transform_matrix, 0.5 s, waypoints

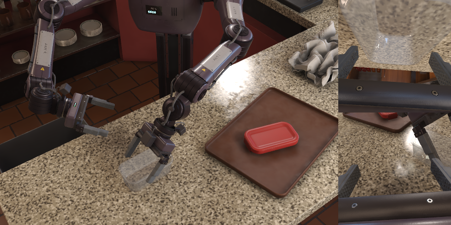R 647 -80 122, -11 93 -34, 99 12 0, 110. L 769 48 66, 48 -46 -75, 70 72 0, 110. Camera 1506 298 1023, -71 -15 -69, -18 98 -2
right matrix: -0.042 0.993 -0.115 0.647 0.333 0.122 0.935 -0.080 0.942 0.001 -0.336 0.122; gripper: 0.110
left matrix: -0.535 0.696 0.480 0.769 0.520 0.718 -0.462 0.048 -0.666 0.002 -0.746 0.066; gripper: 0.110

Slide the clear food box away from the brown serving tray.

right matrix: -0.045 0.992 -0.114 0.647 0.336 0.122 0.934 -0.080 0.941 0.003 -0.339 0.122
left matrix: -0.532 0.701 0.475 0.751 0.519 0.713 -0.471 0.064 -0.669 -0.004 -0.743 0.161
